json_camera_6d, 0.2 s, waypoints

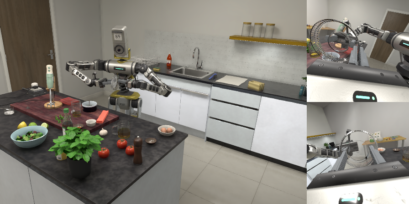R -339 -166 1992, 95 -1 -30, -28 33 -90, 67. L -284 -178 2036, -96 -21 19, 25 -35 90, 6. Base. Camera 831, 3 -93 -36
{"right": {"position": [-0.339, -0.166, 1.992], "rotation": [-0.109, -0.943, -0.313, -0.283, 0.331, -0.900], "gripper": 0.067}, "left": {"position": [-0.284, -0.178, 2.036], "rotation": [0.128, -0.914, -0.385, 0.251, -0.346, 0.904], "gripper": 0.006}, "base": [0.000, 0.000, 0.000]}

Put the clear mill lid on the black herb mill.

{"right": {"position": [-0.340, -0.166, 1.992], "rotation": [-0.109, -0.943, -0.313, -0.283, 0.331, -0.900], "gripper": 0.056}, "left": {"position": [-0.284, -0.178, 2.036], "rotation": [0.129, -0.914, -0.385, 0.252, -0.345, 0.904], "gripper": 0.000}, "base": [0.000, 0.000, 0.000]}
